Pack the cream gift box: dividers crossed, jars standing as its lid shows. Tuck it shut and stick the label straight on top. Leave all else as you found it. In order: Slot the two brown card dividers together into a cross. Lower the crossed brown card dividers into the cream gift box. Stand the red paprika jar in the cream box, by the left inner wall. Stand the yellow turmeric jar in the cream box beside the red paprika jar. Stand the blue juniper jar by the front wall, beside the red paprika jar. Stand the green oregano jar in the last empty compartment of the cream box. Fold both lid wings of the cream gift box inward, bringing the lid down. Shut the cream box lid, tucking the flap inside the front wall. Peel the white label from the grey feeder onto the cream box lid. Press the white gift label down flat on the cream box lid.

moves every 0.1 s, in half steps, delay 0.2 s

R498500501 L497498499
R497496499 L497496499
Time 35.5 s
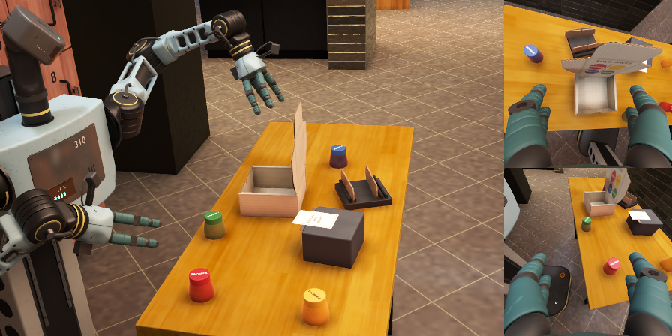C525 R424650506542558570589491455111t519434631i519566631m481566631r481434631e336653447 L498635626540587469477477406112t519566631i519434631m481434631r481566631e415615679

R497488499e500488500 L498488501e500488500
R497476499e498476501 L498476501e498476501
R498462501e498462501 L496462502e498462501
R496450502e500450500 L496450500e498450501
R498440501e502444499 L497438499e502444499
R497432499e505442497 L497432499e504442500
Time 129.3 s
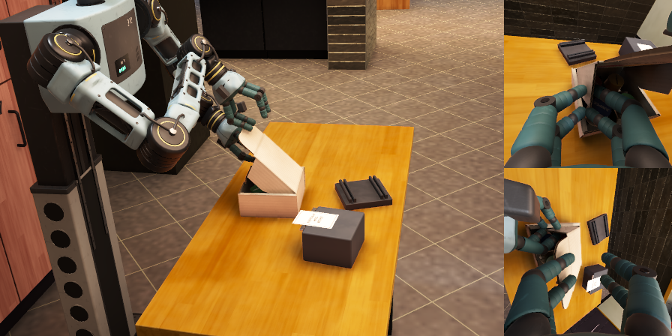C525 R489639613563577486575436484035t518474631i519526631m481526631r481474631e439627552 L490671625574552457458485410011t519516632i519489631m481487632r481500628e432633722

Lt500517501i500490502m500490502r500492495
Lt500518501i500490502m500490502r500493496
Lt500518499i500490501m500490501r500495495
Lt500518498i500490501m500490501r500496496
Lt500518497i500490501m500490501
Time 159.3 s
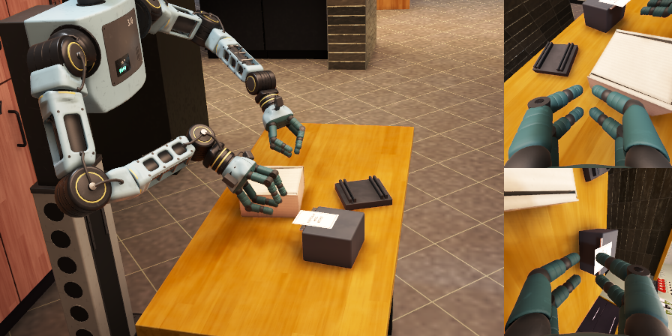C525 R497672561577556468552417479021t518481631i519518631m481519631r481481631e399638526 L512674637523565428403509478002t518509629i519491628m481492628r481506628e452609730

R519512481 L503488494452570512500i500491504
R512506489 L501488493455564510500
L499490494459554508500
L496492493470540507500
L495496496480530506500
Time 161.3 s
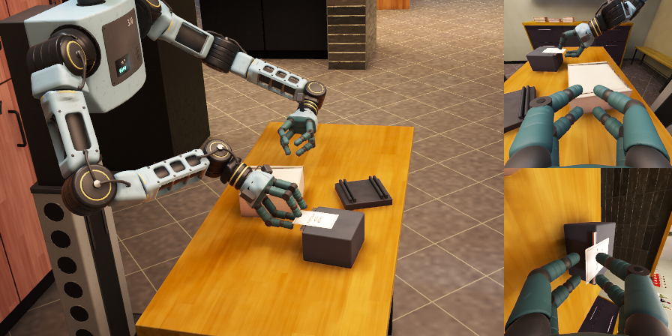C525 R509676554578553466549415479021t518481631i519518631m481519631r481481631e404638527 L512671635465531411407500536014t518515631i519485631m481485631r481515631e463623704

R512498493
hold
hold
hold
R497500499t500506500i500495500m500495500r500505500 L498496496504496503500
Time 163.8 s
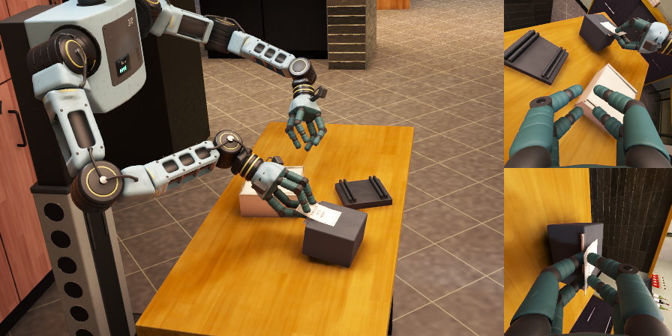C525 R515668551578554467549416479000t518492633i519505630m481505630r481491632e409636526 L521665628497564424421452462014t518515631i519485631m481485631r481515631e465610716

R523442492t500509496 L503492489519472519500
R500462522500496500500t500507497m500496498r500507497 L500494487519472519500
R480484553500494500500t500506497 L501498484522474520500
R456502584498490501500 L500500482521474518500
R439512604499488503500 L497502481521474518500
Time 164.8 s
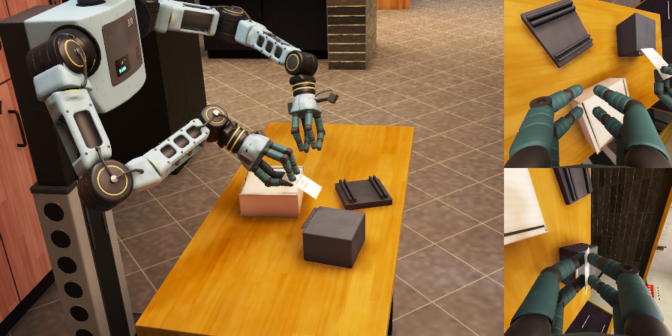C525 R504661577580555475553416486000t518493632i519506630m481506630r481493631e410640533 L522666621502585447459452422014t518515631i519485631m481485631r481515631e473601708

R451500623501484497500 L490512476518476513500
R463498610503486496500e509516556 L492510480515480512500
R471500594504488495500e511510546 L492508484514484509500
R481508562503492496500 L493506488511488508500
R487516536 L494504489507492505500
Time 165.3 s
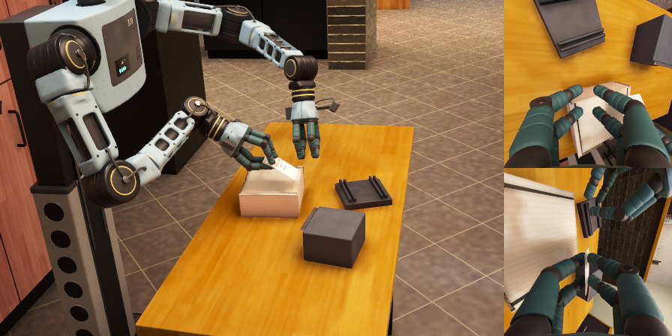C525 R495662602583554483553416490000t518493632i519506630m481506630r481493631e411644545 L520669617501591459477460411014t518515631i519485631m481485631r481515631e477600700

R494514514
Rt500504498i500495498m500495498r500507497
hold
hold
R497512499501498502500 L490500489
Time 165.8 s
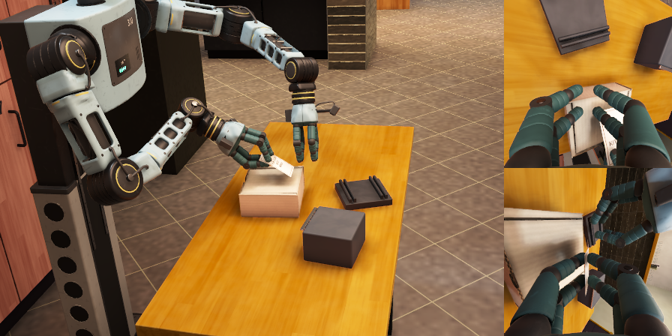C525 R494664606584553485552415491000t518493632i519505630m481506630r481493631e411645548 L520670615500592462481463409014t518515631i519485631m481485631r481515631e478600698

R497524499501496506500 L482500478
R493532499501496511500 L473502467
R490530498503498514500 L470502459
R488526499502498517500t500505498i500494497 L466502457
R489524501503500519500 L466502457
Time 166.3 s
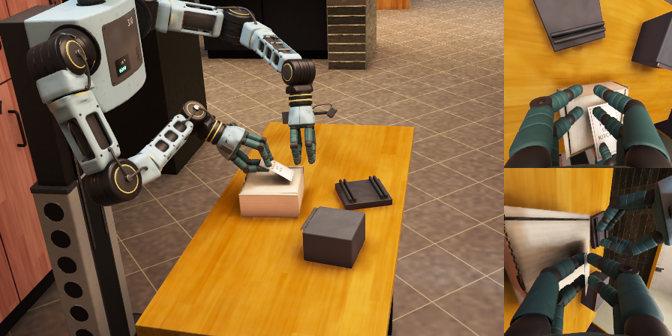C525 R493669606581557487557418491000t518493632i519505630m481506630r481493631e410645548 L516670611500592462481463409014t518515631i519485631m481485631r481515631e478600695

R489522501504500520500 L466502457
R492520502503500519500 L470504459
R494516501504500516500 L474510468
R496512500502500512500 L482516478
R496506500 L489520488
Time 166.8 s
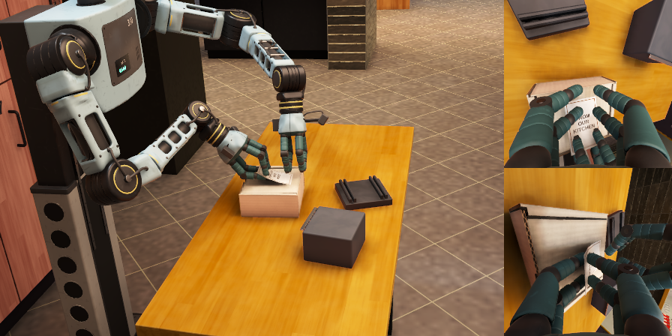C525 R491674607572569489568427490000t518493632i519505629m481506630r481493631e410645549 L510672602500593462481463409014t518515631i519485631m481485631r481515631e479602690

L495518496
L497516499
L498514501
L497510499
hold
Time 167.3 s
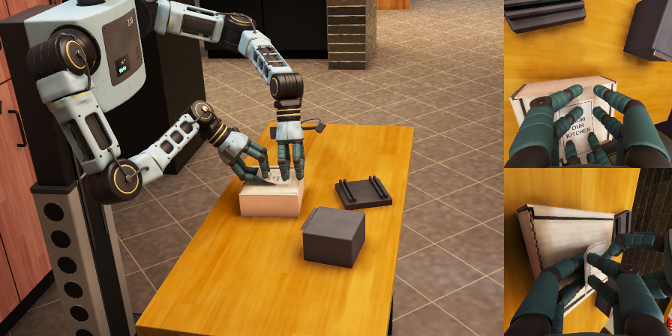C525 R491675607570571489570429489000t518493632i519505629m481506630r481493631e411645549 L509675601500592462481463409014t518515631i519485631m481486630r481515631e478604689

L497504499
Lm500497502
hold
Lm500496502
Rt501500500i500501500m500501500r500501500
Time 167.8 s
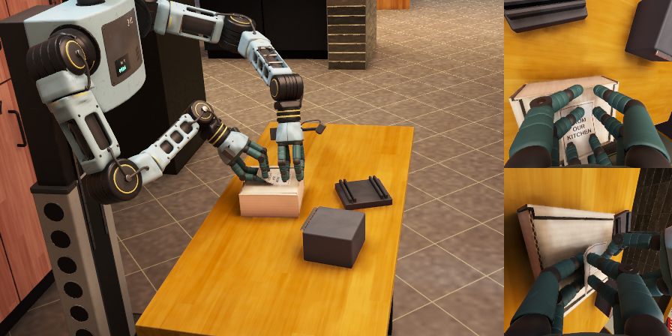C525 R491675607570570489570429489000t518493632i519505629m481506630r481493631e411645549 L509675601500593462481463409013t518515631i519486631m481488630r481515631e478604689

Rt501500500r500499500 Li500499500m500495502
Rt500501500i500501500r500501500 Lm500494503
Ri500501500m500501500
Rt499500500i500501500r500501500 Lm500493503
Ri500501500m500501500
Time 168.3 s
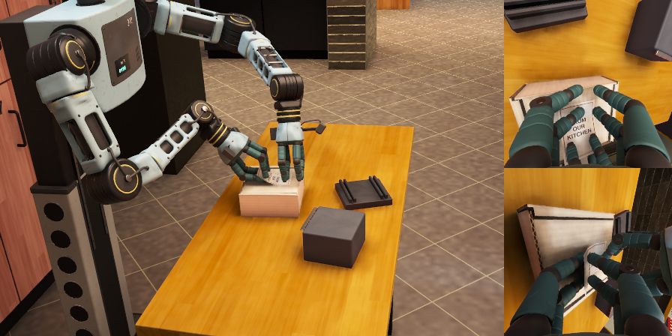C525 R491675607570570489570429489000t519493632i519507630m481507630r481493631e411645549 L509675601500593462481463409014t518515631i519485631m481487630r481515631e478604689

Lm500492503
hold
Lm500491503
hold
Ri500501500m500501500 Lm500490503
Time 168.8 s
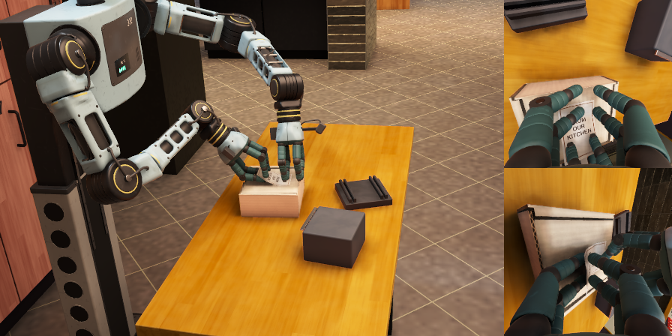C525 R491675607570570489570429489000t518492632i519508630m481508630r481493631e411645549 L509675601500593462481463409014t518515631i519485631m481487630r481515631e478604689

hold
Lm500489503
Ri500501500m500501500
Ri500501500m500501500
R497500499 Lm500489503
Lm500488503
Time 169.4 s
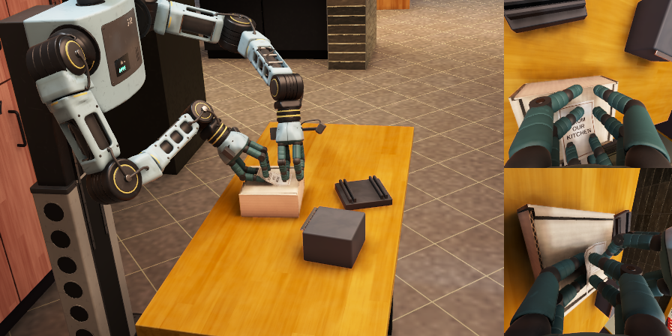C525 R491675607570570489570429489000t518492632i519509630m481509630r481493631e411645549 L509675601500592462482463409014t518515631i519485631m481487631r481515631e478604689

R495500498
R493498499
R493498499 Lm500488504
R491498500 Lm500487504
R491498500
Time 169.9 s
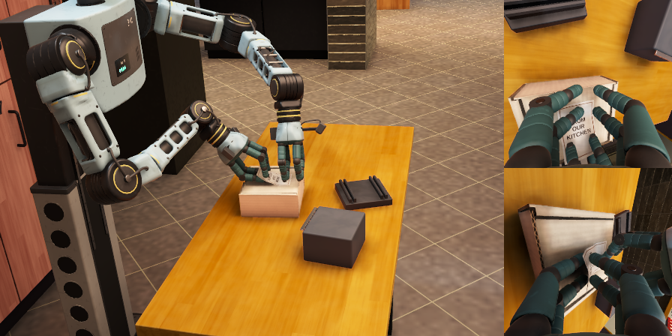C525 R491675607570570489570429489001t518492632i519509630m481510630r481493631e410645549 L509675601500592462482463409014t518515631i519485631m481486630r481515631e478604689

R489498501i500501500m500501500
R489498501 Lm500486504
R489498501i500501500
R489498501i500501500m500501500
R489498501i500501500m500501500 Lm500486504
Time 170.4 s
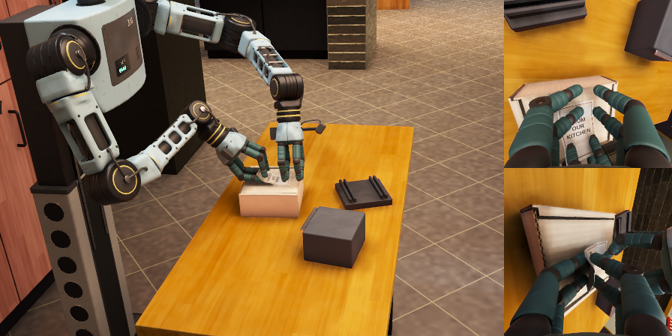C525 R490675607570570489569429489002t517492632i519511630m481511630r481493632e410646549 L509675601499593462482463409014t518515631i519485631m481486631r481515631e478604689

R489498501i500501500m500501500
R490498503i500501500m500501500 Lm500485504
Ri500501500m500501500
Ri500501500m500501500
Rm500501500
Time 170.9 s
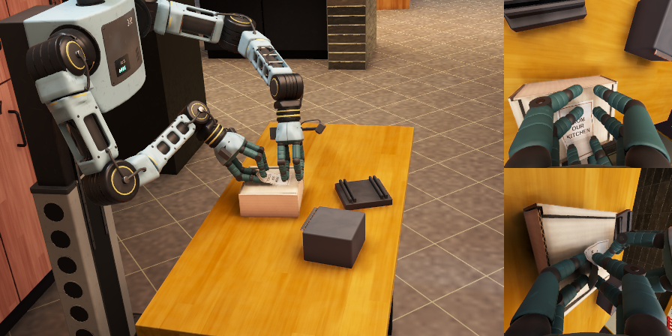C525 R488675607570570489570429489005t518492632i519513631m481512630r481493631e409646549 L509675601499593462482463409014t518515631i519485631m481486631r481515631e478604689

Ri500502500m500502500
hold
Ri500502500m500502500 Lm500485503
Ri500502500m500502500
Ri500502500m500502500 L500500500500500500500
Ri500502500m500503500
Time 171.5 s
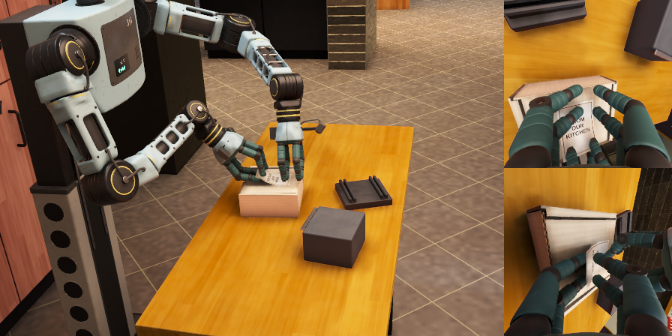C525 R488675607570570489570429489007t518492632i519516631m481515630r481493631e409646549 L509675601500593462482463409014t518515631i519485631m481485631r481515631e478604688

Ri500503501 Lm500485503
Rm500503501 Lm500486503
Lm500487503
R494500501i500501500 Lm500488503
R481500503m500501500
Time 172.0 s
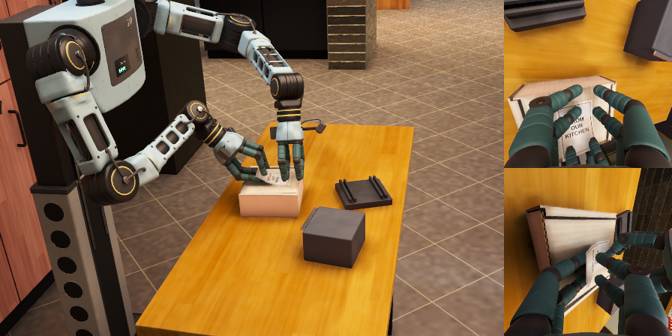C525 R488675607570570489570429489010t518492632i519519631m481518631r481493631e409646549 L509675600499593462482463409014t518515631i519485631m481483632r481515631e478604688

R467500506m500501500 Lm500489503
R459498508 Lm500490503
R461496507
R472486503499500503500 Lm500490502
R492480502500500504500 Lm500491502
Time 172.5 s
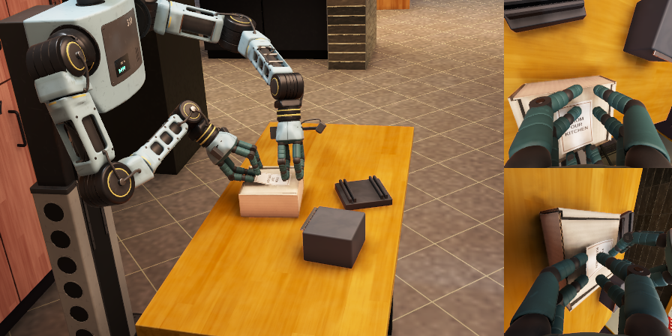C525 R482674608570570489570429489010t518492632i519519631m481519631r481493631e406647549 L509674600499593462482463409014t518515631i519485631m481483632r481515631e479604688

R519482501500500509500
R544488502502502512500
R557494502503502514500 Lm500492502
R557496502503504514500
R546498501501502511500
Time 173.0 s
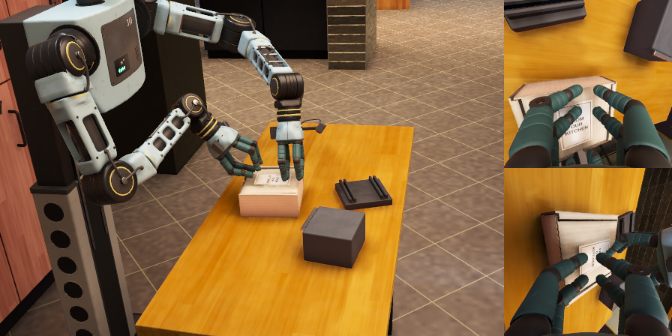C525 R486672609565575489574434488010t518492632i519519631m481520631r481493631e410646552 L509674600499593462482463409014t518515631i519485631m481483632r481515631e478604688

R532498501501502506500 Lm500493502
R518498500502500504500
hold
Lm500493501
hold
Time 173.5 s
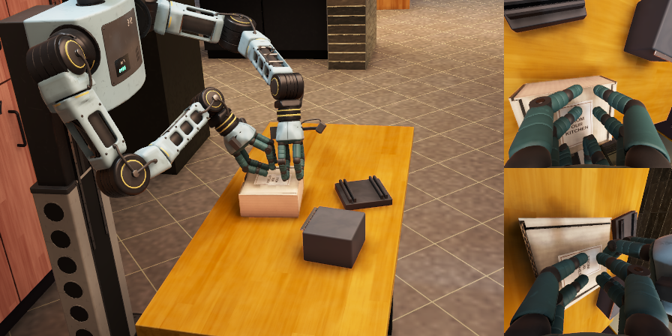C525 R493672609561579490578438487010t518492632i519519631m481520631r481493631e415645555 L509675601499593462482463409014t518515631i519485631m481484632r481515631e478604688

Lm500494501
Rt501497499i500495500m500495500r500495500
R500506500t501492499i500496500r500492500e507496496 L496504502
R504516500m500496500 L496506502499500498500
R508522494 L496508502
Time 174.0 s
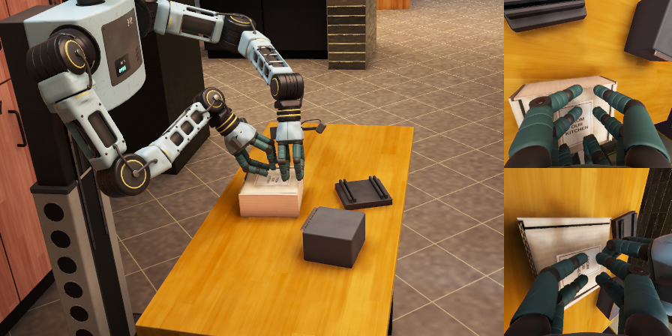C525 R493672609561579490578438487010t519490632i519517631m481517631r481490631e415645555 L509675601499593462482463409014t518515631i519485631m481484631r481515631e478604689

R504522487500502500500 L496510502499500498500m500494502
R498514479
R491508473 L496508500501500497500m500493503
R480504479
R471504488r500498501
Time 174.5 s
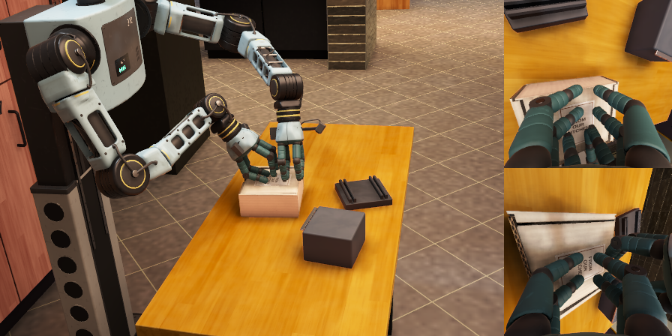C525 R494675606561579489578438486012t519486631i519515631m481515631r481487631e414645553 L509675601500592462482462409014t518515631i519485631m481486630r481515631e478604689

R468504503r500497501 Lm500491504
R472504515t499497501r500496501
R483502523t499496501 L498506488m500490504
R492502527r500495501 L500506475
R498502522t500495502r500495501 L500506462
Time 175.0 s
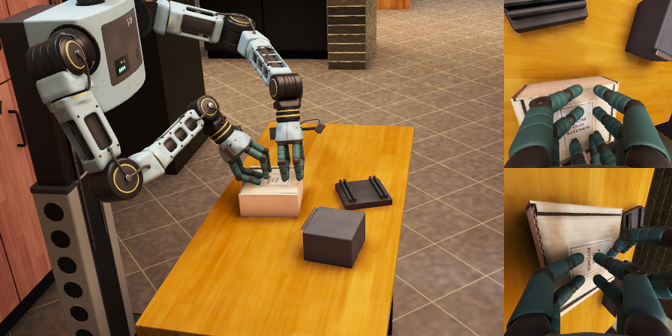C525 R489676607561579489577438486012t518487630i519515631m481515631r481487631e411646552 L509675601500593462481463409014t518515631i519485631m481486631r481515631e478604689

Rr500495501 L497506456
Rr500495501 L487506466497502499500m500491503
Rt501495502 L473508483
Rr500495502 L465508502
L466508518
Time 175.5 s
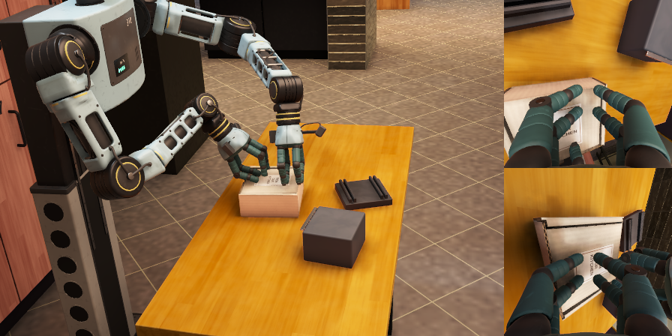C525 R489675609561579489578438486013t518486631i519515631m481515631r481486630e412646554 L508675594500592462481463409014t518515631i519485631m481485631r481515631e479605683

Rt501494501r500495502 L477508530
L492508540
L502506546e498492535
L507504548m500488503e496492536
Rr500494502 L510504549502500499500m500487504
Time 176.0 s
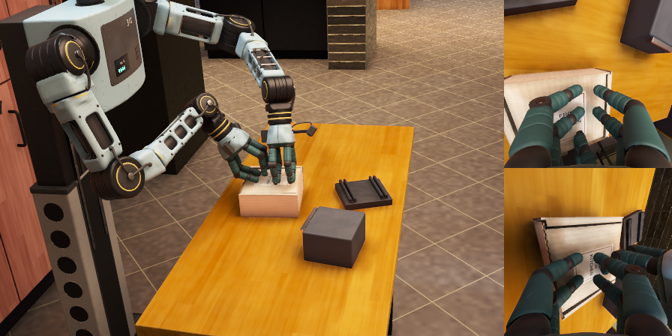C525 R489675609561579489578438486014t519485631i519515631m481515631r481486631e412646554 L504675600500592461481462410014t518515631i519485631m481488631r481515631e478605691

L513504547m500486504
Rt500494502 L522504534
L532504515m500485503
L538504503m500484503
L537504497
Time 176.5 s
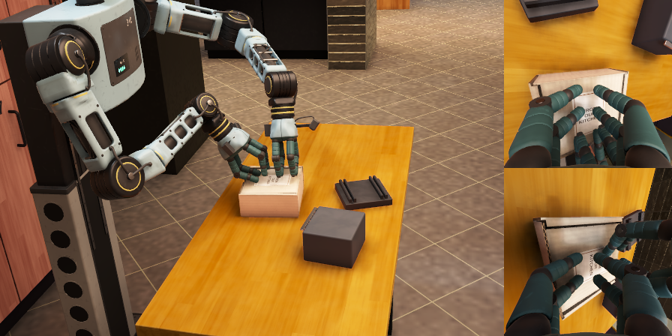C525 R489675609561579489577438486014t519485631i519515631m481515631r481485631e412646554 L507675608500592462481462409014t518515631i519485631m481487631r481515631e477604696

L527504495
Lm500485503
Rr500494502
hold
Lm500486504
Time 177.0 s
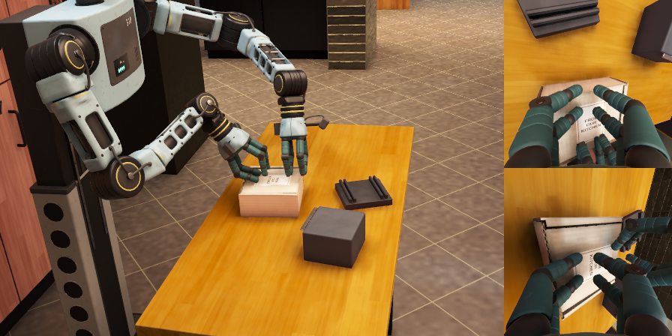C525 R489675609561579489577438486014t519485631i519515631m481515631r481485631e412646554 L512675607500592462481463409014t518515631i519485631m481485631r481515631e478604693

Rt499494502
R498500501t499485502i500508500m500509500r500484502 L503500501t500509500i500491500m500476502r500509500
R499482498t499478501i500513500m500513500r500477501 L504484503t500513500i500487500m500470501r500513500
R498462488t500476500r500476500 L501464515m500468500
R497452456t500480500r500479499 L498452544498500496500m500476499
R498448422t500492499r500494499e493490438 L493446576497500495500m500492499e485466580
R497452395499498498500t500506500r500506500e483484416 L487450600m500511500
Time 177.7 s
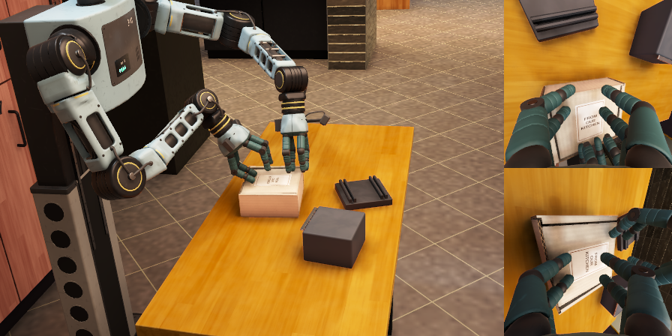C525 R489670607560579489578439486048t518463632i519527631m481527631r481464632e412646553 L513670610501592462481463409038t518527631i519473631m481457632r481527631e477602697

R498456384t500510500r500510500e478480410 L475456608498502496500m500516500
R501458382t500509500e476476415 L461462602501502502500m500514500
R503458390500502500500t500505500e479474425 L451464591
R504462405 L453468579503500505500
R503470424 L461472563
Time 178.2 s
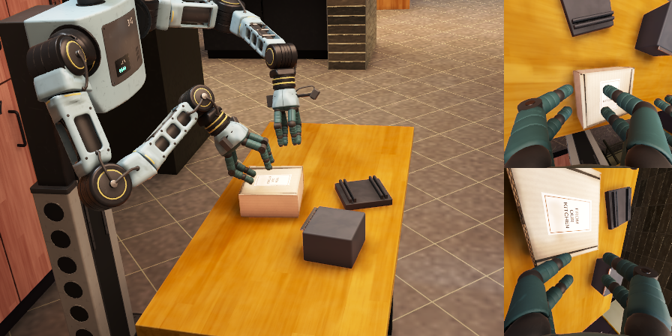C525 R489661584561579490578438487041t518471631i519528631m481528631r481470631e407642535 L507661631502592461480462410040t518528631i519472631m481470631r481528631e469595718

R502478443r500501500 L470478547m500501500
R500486462 L481484533502500504500
R500492479
hold
hold
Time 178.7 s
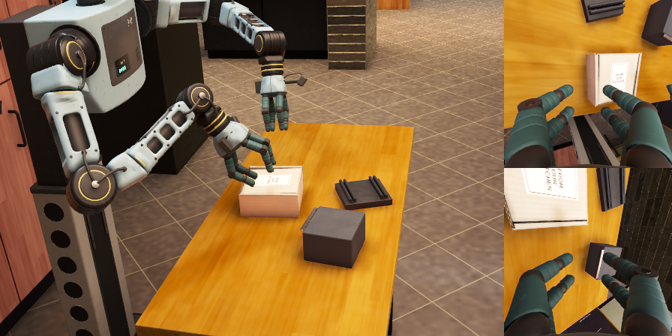C525 R490656572561579490578438486040t518471631i519528631m481528631r481472631e404638527 L502657641501592462481463409040t518528631i519472631m481471631r481528631e463592726

hold
hold
hold
hold
hold
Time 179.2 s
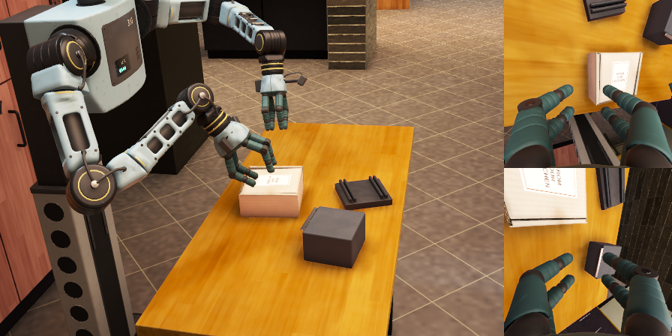C525 R490656572561579490578438486040t518471631i519528631m481528631r481472631e404638527 L502657641500592462481463409040t518528631i519472631m481471631r481528631e463592726

hold
hold
hold
hold
hold
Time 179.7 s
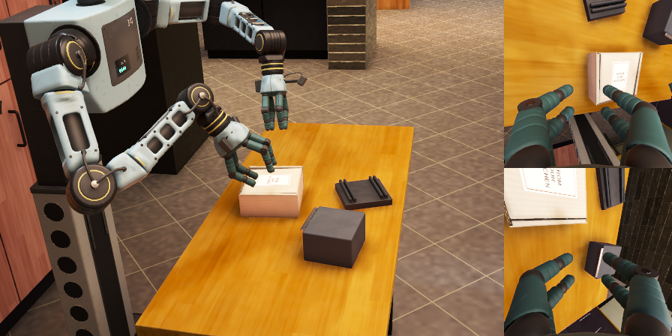C525 R490656572561579490578438486040t518471631i519528631m481528631r481472631e404638527 L502657641500592462481463409040t518528631i519472631m481471631r481528631e463592726

done
